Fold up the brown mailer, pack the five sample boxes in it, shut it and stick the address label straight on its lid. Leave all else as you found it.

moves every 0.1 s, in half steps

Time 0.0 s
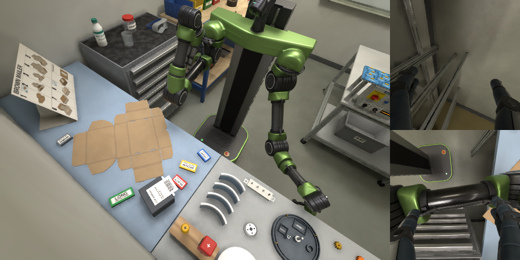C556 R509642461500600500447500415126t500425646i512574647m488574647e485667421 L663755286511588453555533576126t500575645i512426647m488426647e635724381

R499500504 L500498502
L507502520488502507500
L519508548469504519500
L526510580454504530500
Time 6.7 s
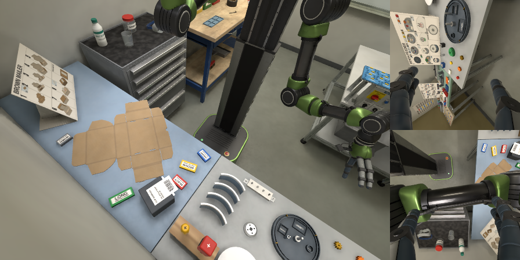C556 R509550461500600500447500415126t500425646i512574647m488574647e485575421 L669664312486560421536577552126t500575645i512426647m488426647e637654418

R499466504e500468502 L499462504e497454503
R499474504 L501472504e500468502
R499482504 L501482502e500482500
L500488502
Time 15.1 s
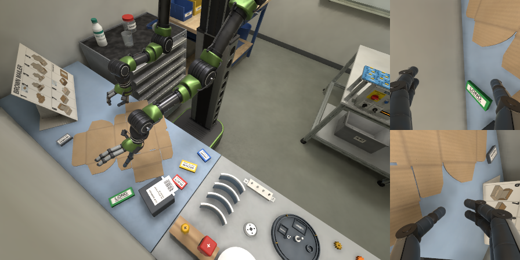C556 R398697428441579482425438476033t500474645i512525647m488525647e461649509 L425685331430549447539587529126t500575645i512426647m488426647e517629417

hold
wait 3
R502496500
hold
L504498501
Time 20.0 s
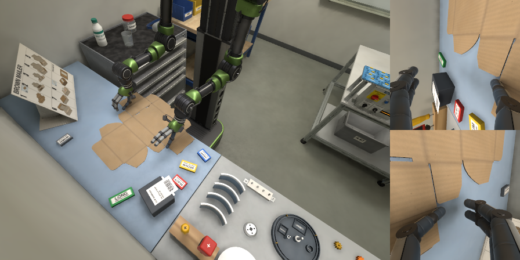C556 R401711431460579453448438441033t500474646i512525647m488525647e464651517 L472698365444548433530588537126t500575645i512426647m488426647e558651458

hold
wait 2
L505504503500500498500
hold
hold
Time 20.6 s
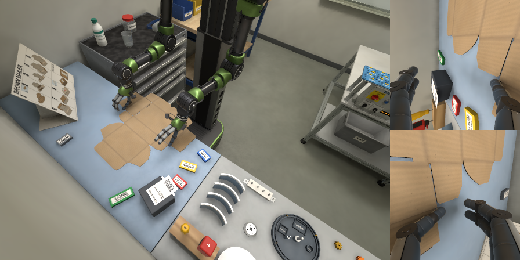C556 R402711431462579452450439439033t500474645i512525647m488525647e464651517 L475698367445548432530588538126t500575645i512426647m488426647e560651461

R494466499 L503470497t500501498i500503500m500503500
R496440499 L499444496504496501500t500490500i500512500m500512500
R530442520495498505500t500499500 L480448505517480504500t500486501i500512500m500512500
R576472550490498508500t500502500 L459478525533460508500t500485501i500511499m500511499
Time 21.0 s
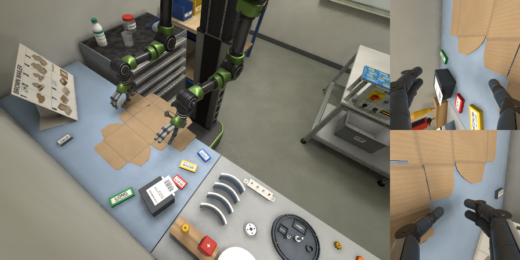C556 R402704431462578451451438439036t500471646i512525647m488525647e465651518 L474692366447550432528587541115t500568645i512436647m488436647e559651460

R611494575485496509500t500503499 L445506540545444511500t500488500i500511499m500511499
R624496582483494510500 L439518547551438512500t500488500i500511500m500511500
R626492584483494510500 L439522549552436513500t500488500i500513500m500513500
R626490582483494510500 L437524546552436513500t500488500i500513500m500513500
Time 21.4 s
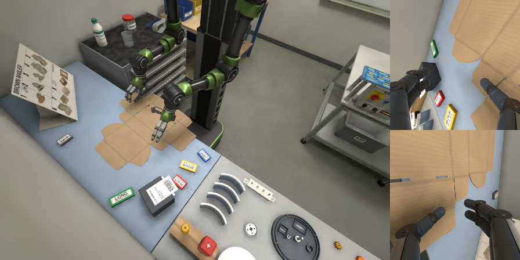C556 R421703443458572444456430443033t500474645i512525647m488525647e478650540 L465695373466566433504572569088t500553645i512448646m488448646e550651453

R626490580483494512500 L438524544552436513500t500488500i500512500m500512500
R625494578481494512500 L440524543552436513500t500488500i500512500m500512500
R618502572481492512500 L444522542551440512500t500488500i500512500m500512500
R611510566481492512500 L447520539547444511500t500488500i500512500m500512500
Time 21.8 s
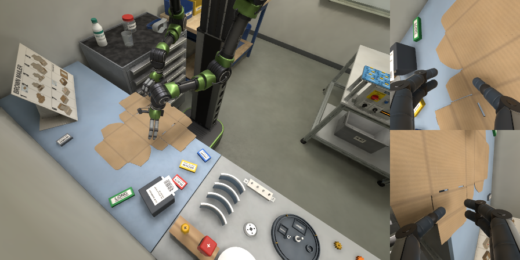C556 R442701456455563436463422449033t500474645i512525647m488525647e480642566 L455699381484582446470549582060t500539646i512463646m488463646e540648446

R601520558481492512500 L455518534543450510500t500488500i500512500m500512500
R590528545479494511500 L458516529536456511500t500497500i500502500m500502500
R578534536479494511500 L463514526533460510500t500487497i500510498m500509498
R574542524478494513500 L465514524531462510500t500498500i500501500m500501500
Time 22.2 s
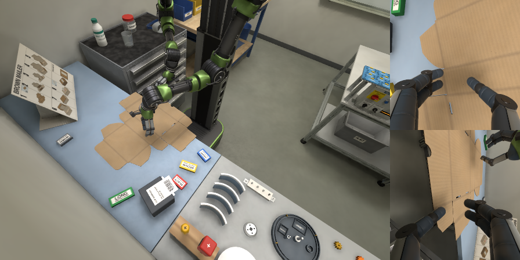C556 R458705464453552428471414457033t500474645i512525647m488525647e457636576 L447703387492592462445528579041t500530645i512471646m488471646e533646442

R572556501470490520500 L462516530536456511500t500488497i500509498m500509498
R570570476461488525500 L457520533540450512500t500501501i500501501m500501501
R545558458466490521500 L467528527533460508500t500494499i500505500m500504500
R511536453479494511500 L482538514t500504501i500498501m500498501
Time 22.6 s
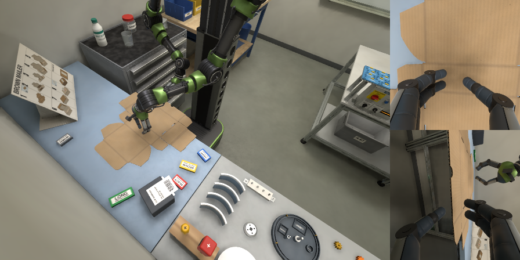C556 R468715461452531418485405473033t500474645i512525647m488525647e441641559 L440706392495598481425509566029t500523644i512477646m488476646e528643439

R482514454 L496544507507492504500t500503501
R471506460 L501544502501498502500
R476502471 L503530503
L502516500
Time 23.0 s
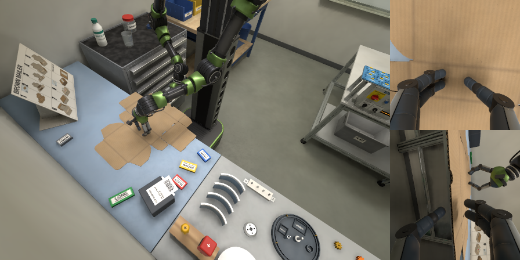C556 R464717454453527416486404477033t500474645i512525647m488525647e450642561 L439713393494599484423506563032t500525645i512476646m488475646e527643438

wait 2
Lt500503501
Lt500503502
Lt500504502m500500501
hold
R500502498 Lt500505502
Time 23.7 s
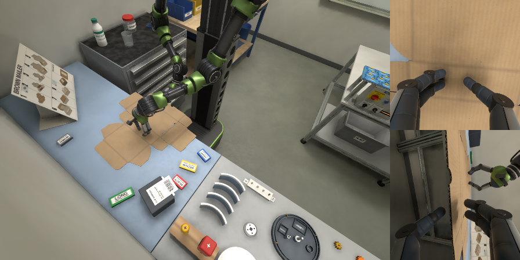C556 R464717454453527416486404476033t500474645i512525647m488525647e451642561 L439713393493599484423505563031t500524645i512475646m488475646e527643438

Lt500505502
Lt500505502
hold
Lt500506502
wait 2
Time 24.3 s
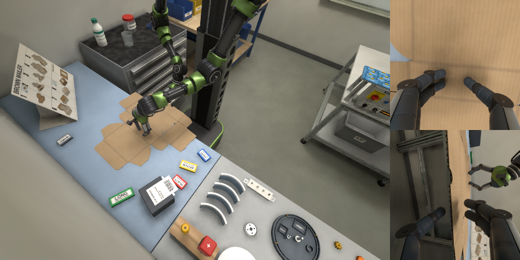C556 R464717453453527416486404476033t500474645i512525647m488525647e451643561 L439713393493599484423505563032t500524645i512475646m488476647e527643438

R497464495507500496500 Lt500507502
R494428490516500492500 Lm500499500
R489402485522500487500
R484396480524500485500 Lt500508502
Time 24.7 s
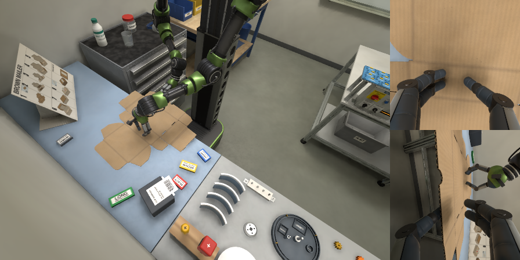C556 R463707452454537419481407468034t500473645i512525647m488525647e454641566 L439713393493599484423505563032t500524645i512475646m488476647e527643438

R480396474524500485500
R475398467524500487500t500501500 Lm500498500
R471402460524500487500
R464406452524500487500t500502500 Lt500508502
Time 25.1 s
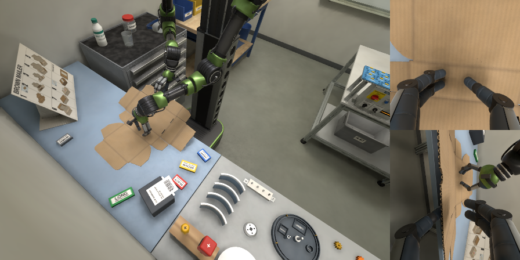C556 R459690447458552426474415455035t500472646i512525647m488525647e464642567 L440713393493599484423505563033t500525645i512475646m488474647e527643438

R458412446524500487500 Lt500509503m500500501
R453418441524500487500t500503500 Lm500501500
R448426436521500489500
R448436436516502492500t500503500
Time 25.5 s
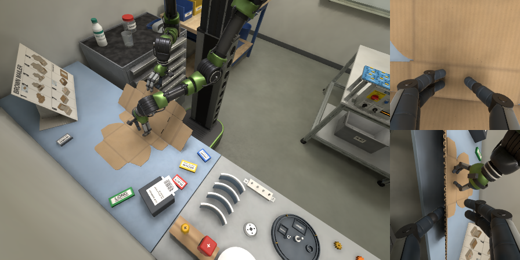C556 R451677438463564433468423444034t500474646i512525647m488525647e472648551 L440712392493599484423505563033t500525646i512475646m488475647e527643438

R460456453
R478476474504502499500
Lt500509502
R497498497
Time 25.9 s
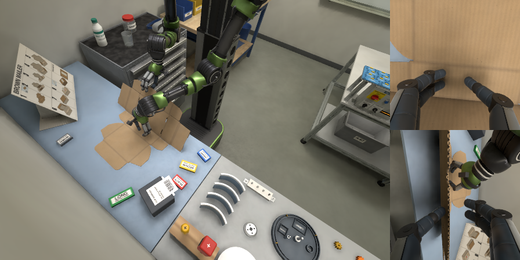C556 R447673433464567435467426442033t500474646i512525647m488525647e473650540 L440713392493599484423504563033t500526646i512475646m488475647e527643438

Rt500502499
R501504502
R513518515498500501500
R527534533493500504500
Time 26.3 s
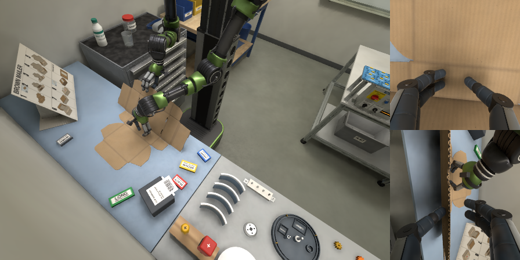C556 R449674434463566435467425443032t500475645i512525647m488525647e473650541 L440713392493599485423504563033t500526646i512475646m488475647e527643438

R536548546488500507500
R539556551485500509500t500500501
R536560548484500508500t500499500 Lt500509501
R535564544481498510500
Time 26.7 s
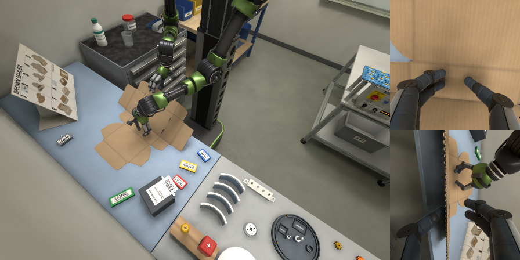C556 R455683442460558430471419449033t500475646i512525647m488525647e471647556 L440713392493599484423505563033t500526646i512475646m488475647e527643438

R533568541481498510500 Lt500510501
R531564541481498510500
R523546530486500507500
Lt500509502
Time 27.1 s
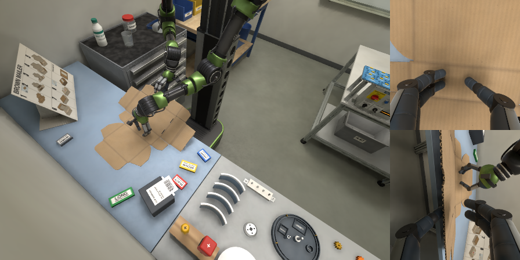C556 R459693448457549424476413457033t500474645i512525647m488525647e464642566 L440713392493599484423505563033t500526645i512475646m488475646e527643438

hold
hold
hold
L501478502
R502504500 L504448501t500509503
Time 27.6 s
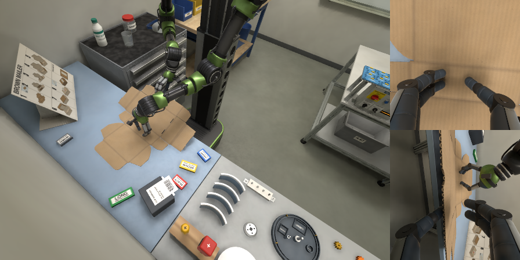C556 R460693448457549424476413458033t500474645i512525647m488525647e462642567 L440712393493599484423505563036t500529646i512475646m488475647e527643438

R506524508493500502500 L515424498t500505502
R514548518488500507500 L533418492t500495499
R521568524483498510500 L559430488t500492498
R521576524481498510500 L575442481
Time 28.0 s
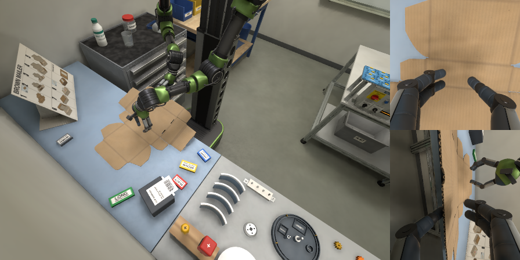C556 R461700450455543422478410463033t500474645i512525647m488525647e458641568 L444700391494598484423506563038t500530647i512475646m488475647e531645440

R516580518481498510500 L584450477t500496499
R513582514481500510500 L582454477
R510582509484500508500 L560468484
R507578506486500507500
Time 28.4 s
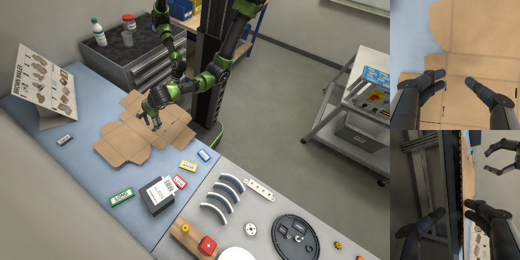C556 R463713452453531417484405473033t500474645i512525647m488525647e453642564 L457692388494598484423506563034t500527646i512475646m488475647e538647442

R505556505
hold
hold
hold
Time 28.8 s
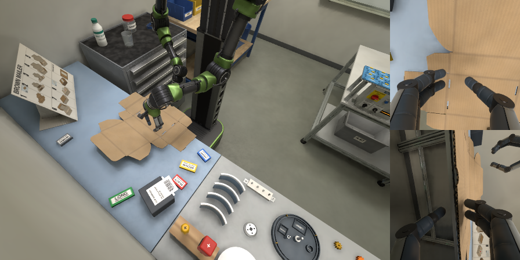C556 R463720453453528416486404476033t500474645i512525647m488525647e452643560 L458692387494598484423506563034t500527646i512475646m488475647e539647442

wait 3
L502500500
hold
L502500500
hold
hold
R519484531t500491500i500509500m500509500 L524512504487514519500t500508500i500491500m500491500
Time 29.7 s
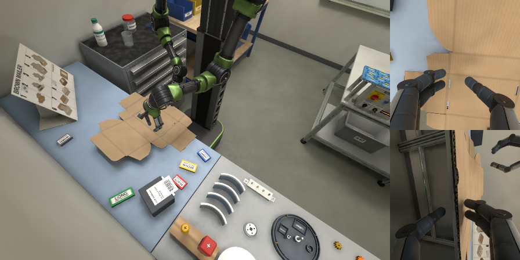C556 R463720453453528416486404476033t500474645i512525647m488525647e452643560 L458692387494598484423506563034t500527646i512475646m488475647e539647442

R536470562t500483500i500517500m500517500 L547522509473526536500t500517500i500483500m500483500
R549456586t500476500i500524500m500524500 L567532514463534549500t500524500i500475500m500475500
R547450586t500473500i500528500m500528500 L568530515460536552500t500527500i500472500m500472500
R516440553500494502500t500473500i500526499m500526499 L565528512461534550500t500526500i500472500m500471500
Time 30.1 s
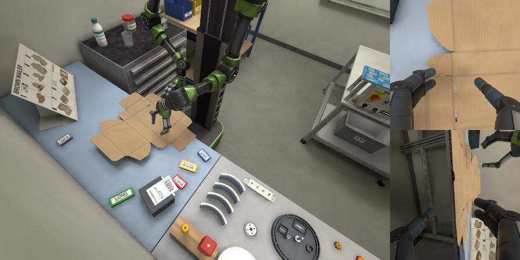C556 R470714464453528416486404476077t500452646i512547647m488547647e436640555 L466696388468590471434501575078t500549646i512453647m488453647e554651455

R478430513501488502500t500475500i500527499m500527499 L557528510464532545500t500524500i500473499m500473499
R452424484501484502500 L551526509467530541500i500482499m500482499
R447432475501484502500t500489500 L543522509473526535500t500511499
R449442473501484502500 L537518507476522531500i500497500
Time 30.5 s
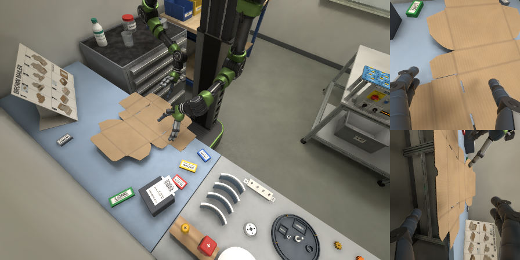C556 R465703464459529413488404473126t500427646i512573646m488573646e436634568 L474700389441572464448501586126t500573646i512427646m488426646e563651466

R451452472501484502500t500498500i500501500m500501500 L533516506479518526500
R452456470500484500500 L533518506481518526500
R450462467500484500500 L532518504482516524500
R448468467500484502500 L530516503482516524500
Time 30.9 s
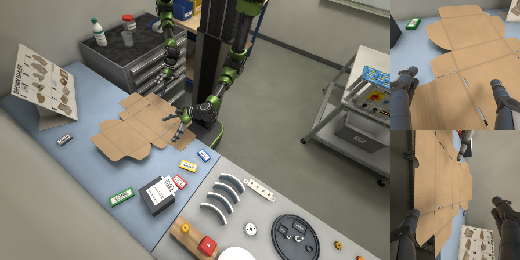C556 R457695460467531411490405471126t500425646i512574646m488574646e463631584 L479703390427558463457504590126t500575645i512426646m488426646e564651470

R447472464500484502500 L530516503482516522500
R445474464500484502500 L530516505482518522500
R443476463500482502500 L528518505482516522500
R429478456502478500500 L520520503487512518500
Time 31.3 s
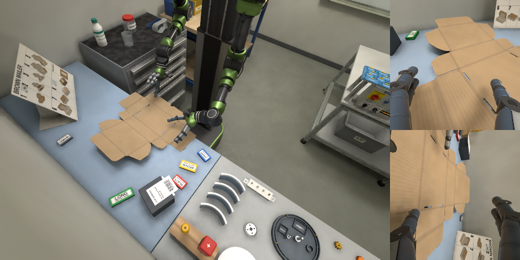C556 R448691453475530408494405471126t500425646i512574646m488574646e490634577 L484705391417543466466508594126t500575645i512426646m488426646e563651470

R411480445502472500500 L510524500
R393482434500468500500 L502528500
R378486427500464500500 L500532500
R366490424500462498500 L500536500
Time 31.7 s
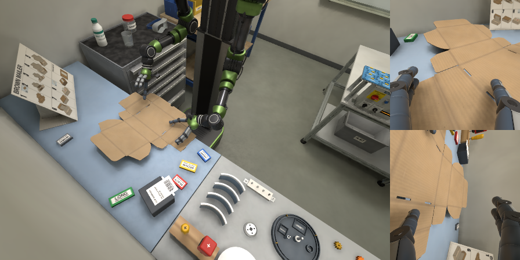C556 R432688443491530405498405470126t500425646i512574646m488574646e496644552 L485710391414538467468509594126t500575645i512426646m488426646e562651468

R360494423499462498500 L500536500
R361498421499462498500 L500528502
R366500418497460497500 L500518502
R372506411496460499500
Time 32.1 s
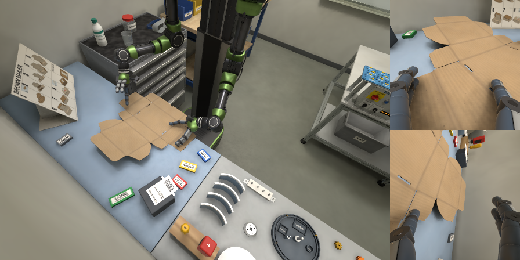C556 R409688429513529405504404471126t500425646i512574646m488574646e473651527 L485713391413538468468507594126t500576645i512426646m488426646e561651465

R378512402497460497500
R393518398497464497500
R414526397497468497500 Lt500499501
R436532402496472499500
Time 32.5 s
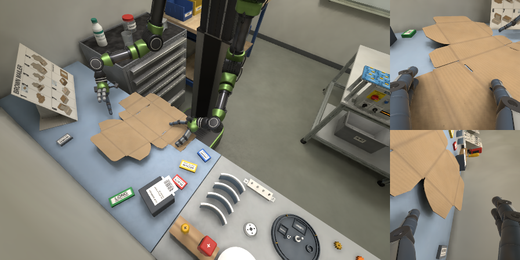C556 R392690415532526409508403475126t500425646i512574646m488574646e443645507 L485714391413538468468507595126t500576645i512426646m488426646e561651465

R460524428498480500500 Lt500498501
R481514460
Lm500501501
hold
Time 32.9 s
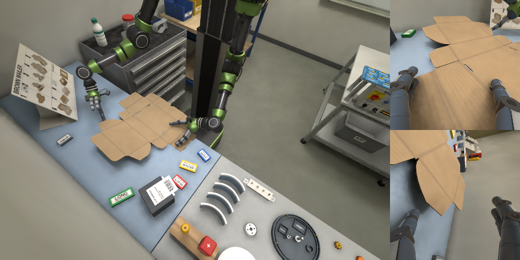C556 R386694404543524413510403478126t500425646i512574646m488574646e430637497 L485714391413538468468506595126t500576645i512426646m488426646e561651465

hold
R502500500500500500500
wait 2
Lt500498501
R503500495
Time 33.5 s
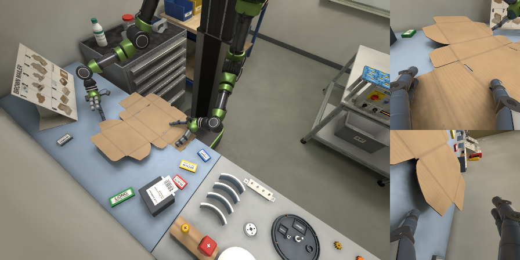C556 R386694404543524413510403478126t500425646i512574646m488574646e430637497 L485714391413538468468507595126t500575645i512426646m488425647e561651465

R513502482 Lm500502501
R520504470
R526506461
R527508459
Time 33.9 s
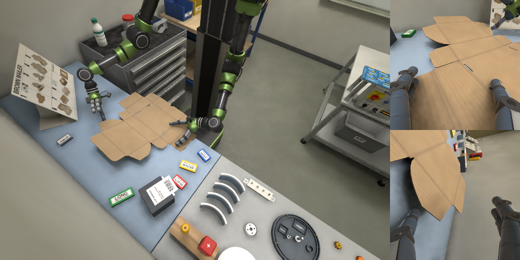C556 R388695400543524413510403478126t500425646i512574646m488574646e430636495 L485714391413538468468507595126t500575645i512426646m488425647e561651465

R529508458
R527494465500498500500
R530456480502492500500 Lm500502500
R534422496501484502500 Lt500497501
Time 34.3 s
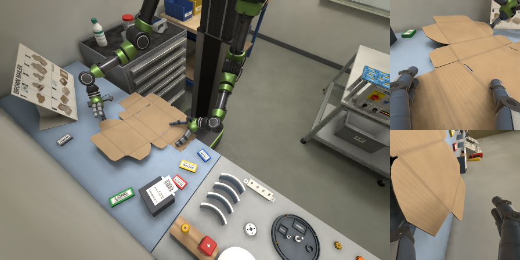C556 R392695394543524413510403478126t500425646i512574646m488574646e432636492 L485714391413538468468507595126t500576645i512426646m488426647e561651465

R544404507503476503500
R554404513501470502500
R563408520500466500500 Lm500503501
R567414529497462495500
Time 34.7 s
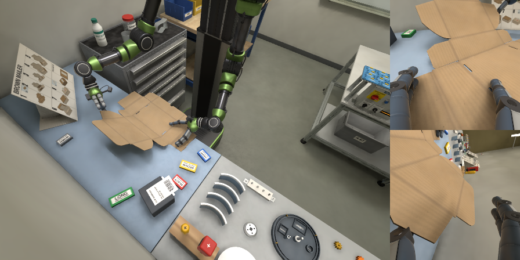C556 R401678396556526421515404478126t500424645i512574646m488574646e436639494 L485713391413538468468506595126t500575646i512426646m488425646e561651465

R564418540490460489500
R559424554487460486500
R554430567483460484500
R553440577487466485500
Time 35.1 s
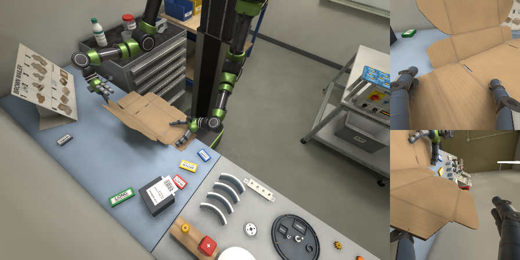C556 R411665404573518434514402488126t500424645i512574646m488574646e437640496 L485713391413538468468506595126t500575645i512426646m488426646e561651465

R558456584491478487500t500502501 Lm500503502
R565472586496492493500t500503501
R573488588499498498500 Lt500498501
R576504585503502503500t500503501
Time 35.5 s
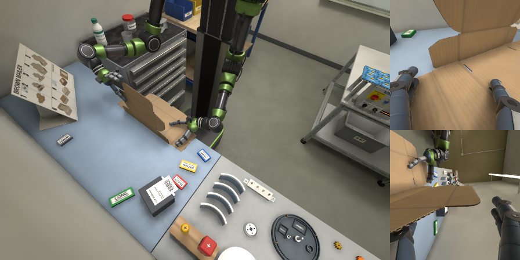C556 R422659418579513440510401492126t500425645i512574646m488574646e445645505 L485714391413538468468507594126t500575645i512426646m488426647e561651465

R575528570513502514500
R573554553521506524500
R568574535527512531500
R560588525531518534500t500499500
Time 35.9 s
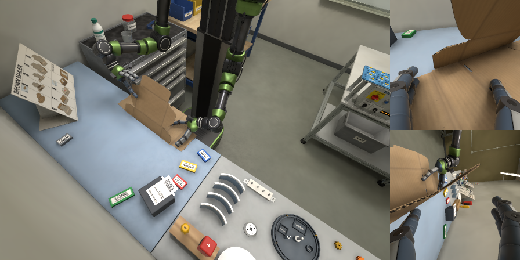C556 R434667428574528439521404482126t500428646i512574646m488574646e459650516 L485714391413538468468507594126t500575646i512426646m488426647e561651465

R550596516531524532500
R538588511526524527500t500497499 Lm500502500
R523560508516516518500
Rt500496498
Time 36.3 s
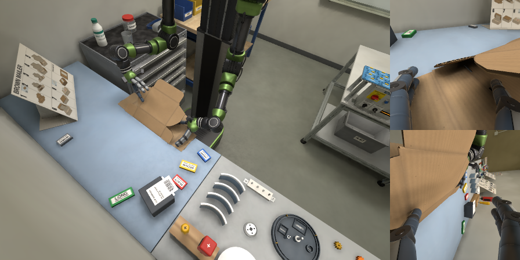C556 R441681430560548437533413465126t500429647i512574646m488574646e469651524 L485714391413538468468507594126t500575645i512426646m488426647e561651465

R504512501
Rt500493497
Lm500502501
Rt500491496
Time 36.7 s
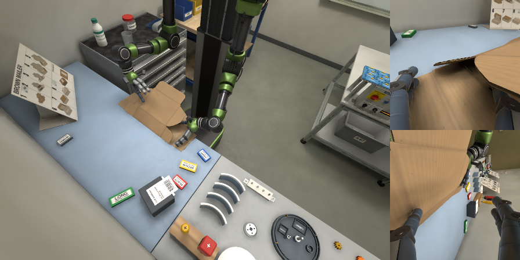C556 R441682431559550437534414463126t500430647i512574646m488574646e469651524 L485714391413538468468507595126t500575646i512426646m488426646e561651465

Rt500490496
hold
Rt500489495
Rt500489495
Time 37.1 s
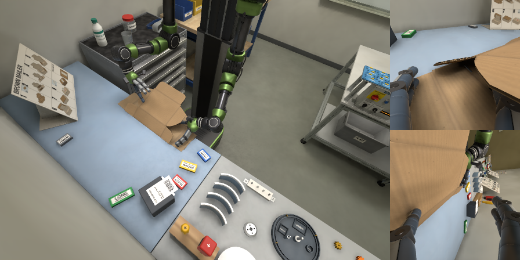C556 R442682430559550437534414463126t500428647i512574646m488574646e469651524 L485714391413538468468507594126t500575646i512426646m488426647e561651465

hold
Rt500489495
hold
R496502501 Lm500501501
